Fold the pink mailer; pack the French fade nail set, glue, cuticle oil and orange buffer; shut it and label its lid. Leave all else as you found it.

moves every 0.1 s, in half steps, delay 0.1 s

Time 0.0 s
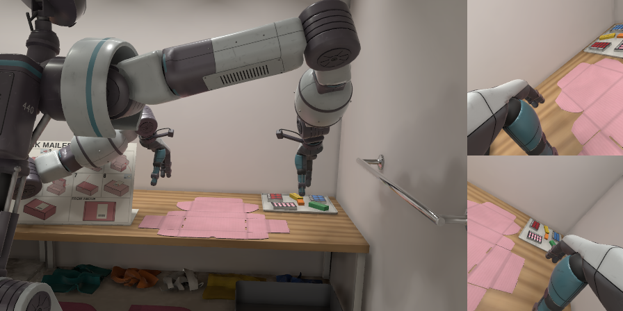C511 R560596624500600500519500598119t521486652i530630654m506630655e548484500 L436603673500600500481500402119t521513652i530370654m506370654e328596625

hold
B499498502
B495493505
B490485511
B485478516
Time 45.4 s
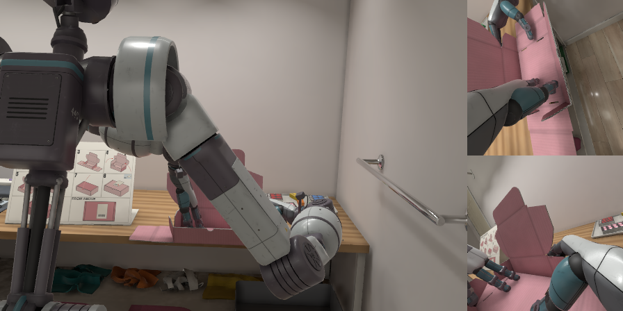C511 R517628621413549494480477595091t521503653i529615655m506613654e535612495 L451623605439579505427447456058t589392607i547321617m508306621e357535619

R496518500527504498500 Li501499498
R494520501524502497500t492499500i501498500 Li501499498
R492522502518502498500t488499500
Ri500497500
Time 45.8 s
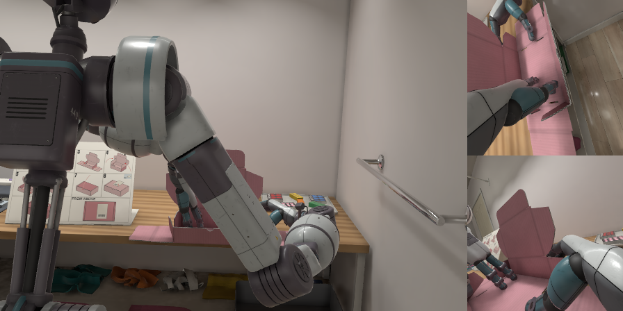C511 R517629621414551504481461590089t533504653i530614654m506613654e529616494 L451623604439579505427447456059t589392607i546320615m508306620e357535619

Rt484497500 Li502500500
Rt482496499
Rt480496499 L499502503e515490502
Rt478496499 L495476503497502507500m501501502e508474505
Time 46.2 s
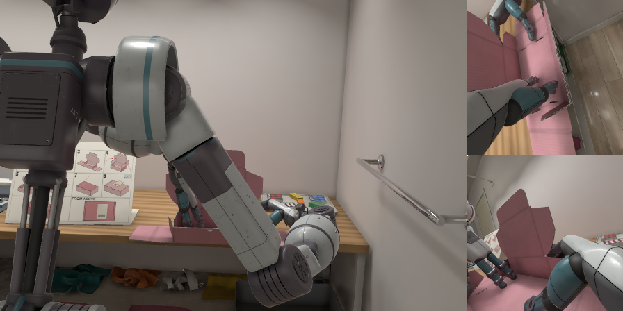C511 R517629621414551505481460590089t534504653i530613654m506613654e529616494 L450623604439579505427447456059t589392607i546319615m508306619e357535619

Rt476496498 L486446504498504504500i502501500
Rt474496498 L460434508499510491500m500500501
Rt472496498 L432444508500516481500i499500500
Rt470496497 L415458507500518474500m499500500
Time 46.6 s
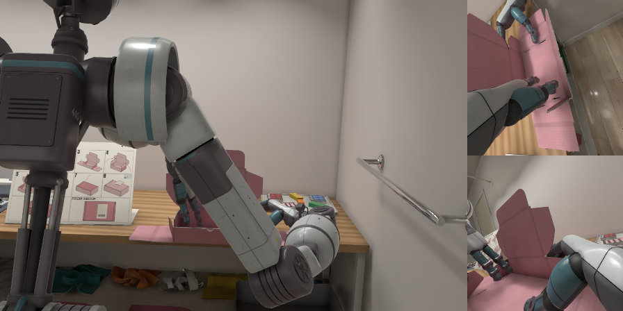C511 R517629621414551504481460590089t534504653i530613654m506613654e529616494 L447614605441580507425448459058t589392607i548320615m509306621e351529620

Rt468496497 L417468506499518472500e347486472
Rt466496496i500499501 L427490495498514471500e354504460
Rt465497496 L435512486498510471500e359526450
Rt465497495 L440526478497508469500e362542439
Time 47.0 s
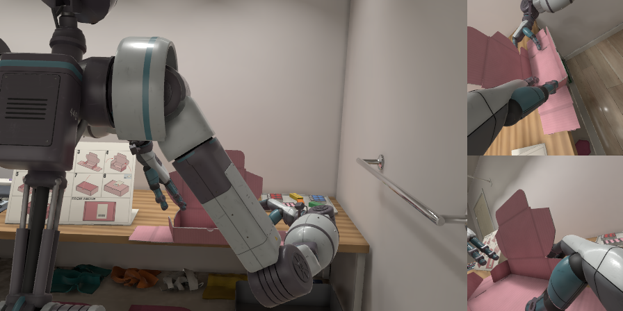C511 R517629621414551504481461590090t531503654i530613655m506613654e529616494 L431607605460590514411466469058t589392607i547320615m508308623e319527614

L444530481497508469500e368544430
Rt483501499m500498500 L450528484497506472500e387538431
Rt490508500i500495500m500496500 L461524486498504478500e411528439
Rt492513500i500492500m500495500 L480514494500502488500
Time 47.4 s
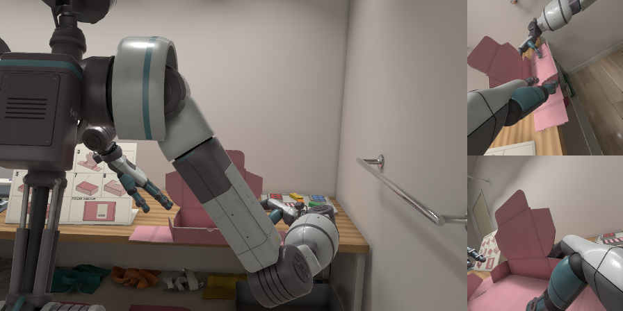C511 R517628621414551504482462591089t530504654i529613655m506613654e529616493 L420613600482597515404486475058t589392607i547320615m508308623e292535600

Rt491509500i500494500m500498500 L496506500
Ri500494500m500497500
Rt487504500i500495500m500499500
Rt486502500i500496500 L497504499499500498500i499503504m500500499
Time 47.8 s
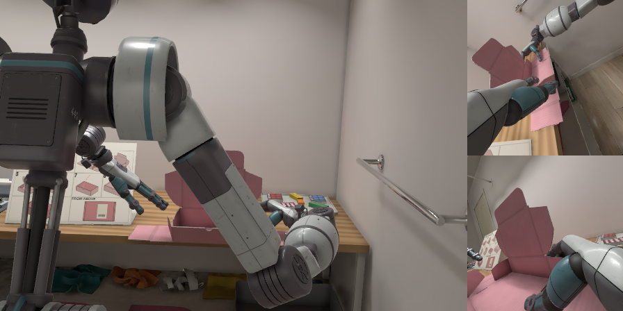C511 R517630621414551505481460590083t535508654i530613655m506609654e529617493 L417614599487598515403491476058t589392607i547320615m508308623e286537596

Rt486501500i500497500m500501500 L484514486501494490500i499507509m500504505
Rt486500500 L469524472505486481500i498510512m500508509
Ri500498500 L456530459508480474500i498512512m500510510
Rt485499500m500501500 L451534455507480470500i498513512m500509508
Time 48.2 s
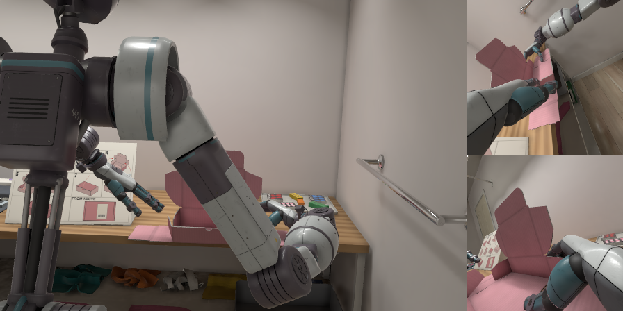C511 R517630621414551505481460590083t536507653i530613654m506608654e528617494 L415617596493599516404498471051t589392607i546326623m508314631e280542589

L450544456509482469500i498517513m500507505
L448552461509484469500i499506505m500506503e417546368
L447562471507490470500i499508505m500507503e427524376
L449568482506498471500i500499499m500498497
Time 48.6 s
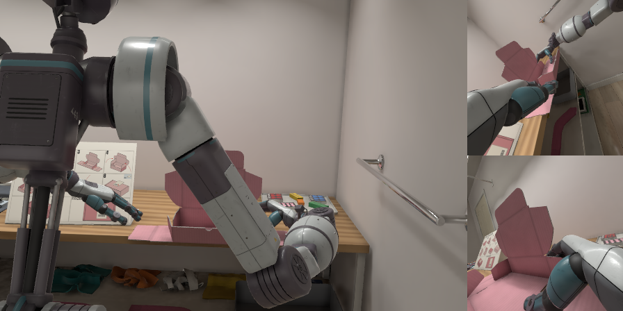C511 R517630621414551505481459589084t536507653i530613654m506609654e528617494 L405625587513597522412521458036t589392607i543344638m508328644e261555564

L455576488503502475500t499499500i500503502m500504502
L468586489503504482500t496497499i499510505m500514508
L482592490502502487500t495497499i498515508m500521511e497550441
L509586495500502493500t496497499i498513506m500517509
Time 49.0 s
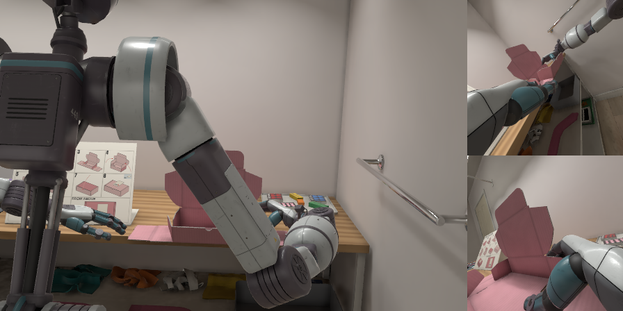C511 R517630621414551505481459589084t536507653i530613654m506609654e528617494 L397639584530592525417538459028t588391607i543348641m508336648e252560542

L533570504t503502501i501494497m500494497
L551538518m500488494
L554510523
L535498519
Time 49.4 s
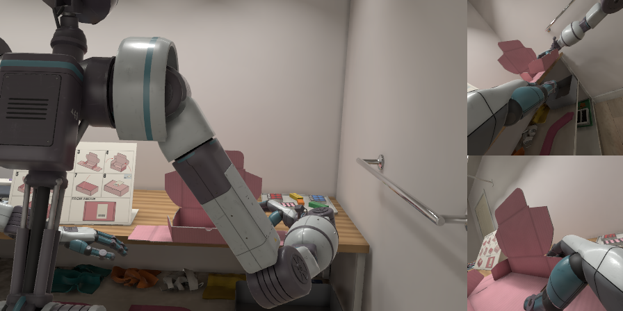C511 R517630621414551505481459589084t536507653i530613654m506609654e528617494 L402653584533591524418541460024t587391607i543351642m508341651e257572542

R492516502 L513498506
hold
hold
L503470505503500501500
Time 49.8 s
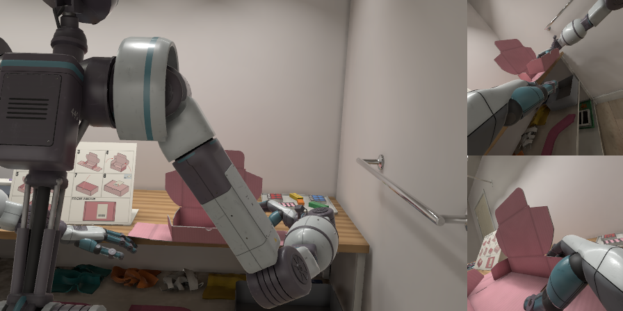C511 R517630621414551505481459589084t536507653i530613654m506609654e528617494 L407653586533591525418540460028t588392607i543349641m508338649e260574546

L507438507507500503500
L514420508508500505500e496466533
L522426505507500503500e504472537
L528454511507500503500
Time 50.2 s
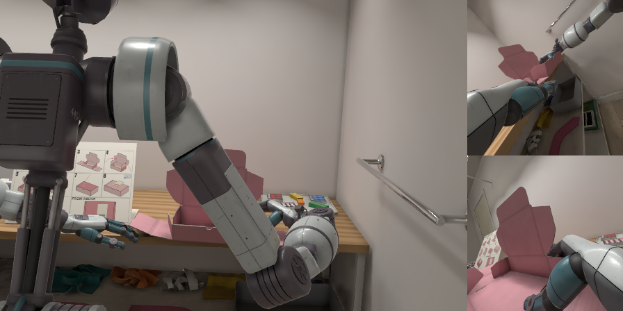C511 R517630621414551505482459589084t536507653i529614654m506609654e528617494 L408642587531591528417540461028t588392607i543348641m508338649e260570549

L529488520508504505500
L527518540504510502500
L525534560497514499500
L537530564491514496500m500499499
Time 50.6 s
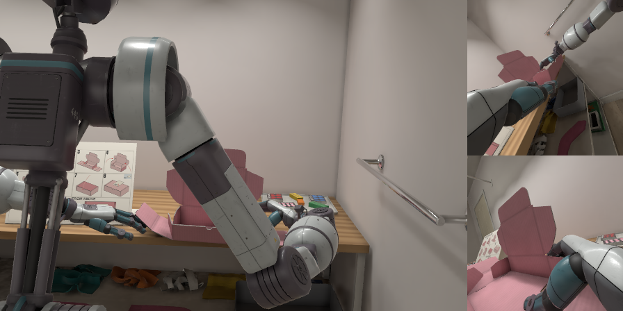C511 R517630622414551505482460590085t536507653i529614654m506609654e528617494 L413638592530590531415540466028t588392607i543348641m508338649e264569557

L545514555488510496500
L538498524497496502500
L523492495510482508500e522534501
L515488479516474511500
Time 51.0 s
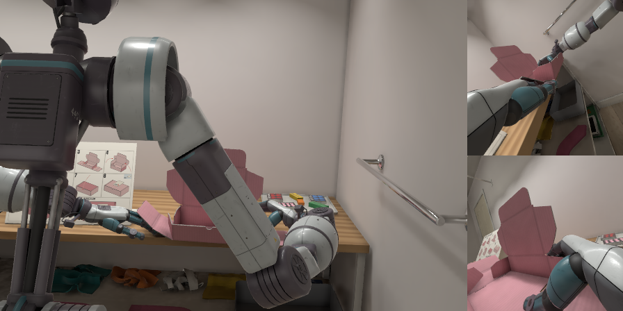C511 R517630622414551505482460590086t537506653i529614654m506609654e528617493 L421642602533591525414540468028t588392607i543348641m508338649e271569568

L513484478519472512500m500499500
L514484480520472514500i500500499
L514486480520472514500
L514486480520472514500i500499499m500501500
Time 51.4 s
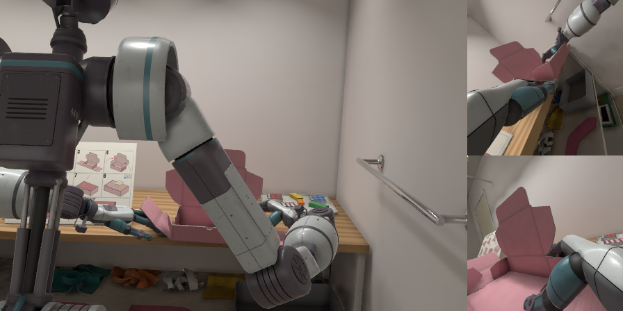C511 R517630621414551505481459589084t536507653i530614654m506609654e528617494 L423639598519589541418537457028t588392607i543349641m508337648e277580565

L514486480520472514500
L515486482520472514500e569570493
L515488482520472514500e574568495
L517488482517470513500i501499499e579568491
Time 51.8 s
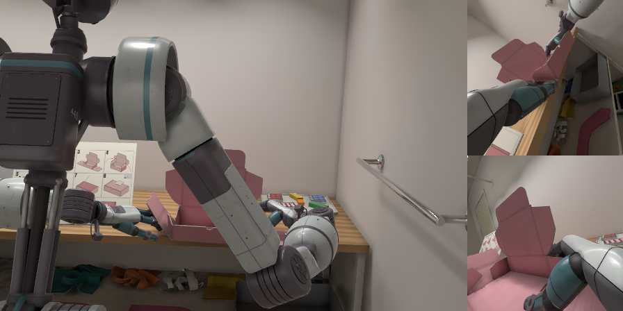C511 R517630621414551505481459589084t536507653i530614654m506609654e528617494 L425636595502584554424537446028t588392607i542349641m508338648e288594563

L522492482515470509500e583566487
L525494483512472504500e584564484
L526496482509472504500i501499500e585560481
L527496483507472503500e587556482
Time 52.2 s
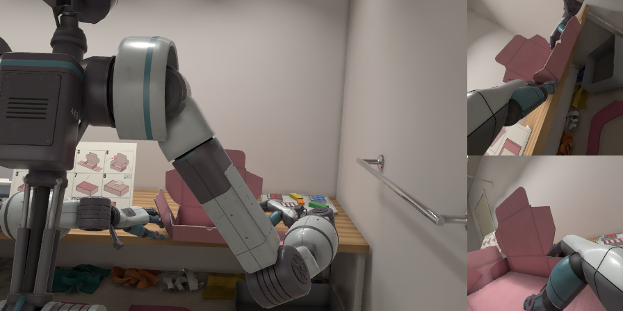C511 R517630621414551505481459589084t536507653i530614654m506609654e528617494 L429633592486578561435539435028t588392607i542348640m508338648e305607561

L531494486507474503500e586546483
L535496500504482502500i502500500e573532493
L536492513501490502500e559518504
L523496514e535508507
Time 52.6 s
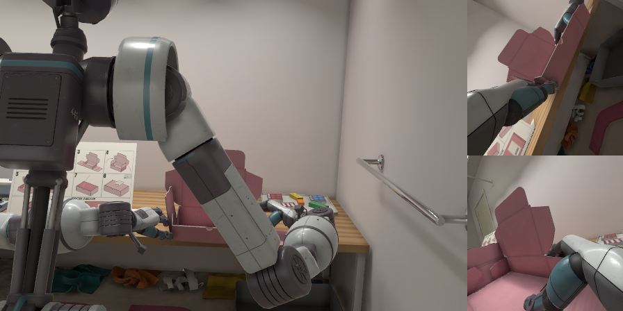C511 R517630621414551505481459589084t536507653i530613654m506609654e528617494 L435632589475576560446541426028t588392607i543348641m508338648e321617558

L509498506t501500500
hold
Lt501501500
L503498505501498502500i501498498
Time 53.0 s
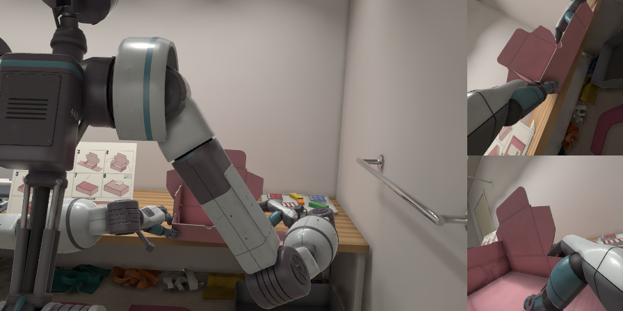C511 R517630621414551506482459589084t536507653i529613654m506609654e528617493 L437631591474576560447541425028t590392607i543350642m508338648e325618559

L508488516501490502500t498499499i502497498e526516484
L511478529504484502500t499500499e541528468
L508480525516490504500t498499499i502496497e525526464
L504486518530502507500t498499499e497514469
